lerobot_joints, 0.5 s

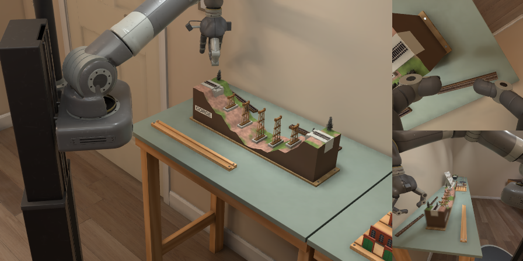R joints -27 59 46 70 -70 90 -39, 477 499 171, -1 -14 -99, 4 99 -14, 41, tips 0 -33 157, 30 125 156, 0 31 160, -30 125 157. Torso joints 884. Base. Camera 170 -1390 1048, 11 84 -52, 99 -12 1
{"j1.pos": -27.4, "j2.pos": 58.8, "j3.pos": 46.2, "j4.pos": 69.9, "j5.pos": -70.3, "j6.pos": 90.4, "j7.pos": -39.2, "grip.pos": 27, "thumb_x.pos": 0.0, "thumb_y.pos": -33.4, "thumb_z.pos": 157.3, "index_x.pos": 30.3, "index_y.pos": 125.0, "index_z.pos": 156.5, "middle_x.pos": 0.0, "middle_y.pos": 31.3, "middle_z.pos": 159.7, "ring_x.pos": -30.3, "ring_y.pos": 124.7, "ring_z.pos": 156.7, "t1.pos": 884.1, "forward.pos": 0.0, "left.pos": 0.0, "turn_left.pos": 0.0}

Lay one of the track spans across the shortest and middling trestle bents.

{"j1.pos": -23.4, "j2.pos": 60.4, "j3.pos": 49.9, "j4.pos": 67.0, "j5.pos": -73.6, "j6.pos": 88.3, "j7.pos": -71.7, "grip.pos": 27, "thumb_x.pos": 0.0, "thumb_y.pos": -33.3, "thumb_z.pos": 157.6, "index_x.pos": 30.3, "index_y.pos": 125.1, "index_z.pos": 156.4, "middle_x.pos": 0.0, "middle_y.pos": 30.9, "middle_z.pos": 159.9, "ring_x.pos": -30.3, "ring_y.pos": 125.4, "ring_z.pos": 156.8, "t1.pos": 884.2, "forward.pos": 0.0, "left.pos": 0.0, "turn_left.pos": 0.0}
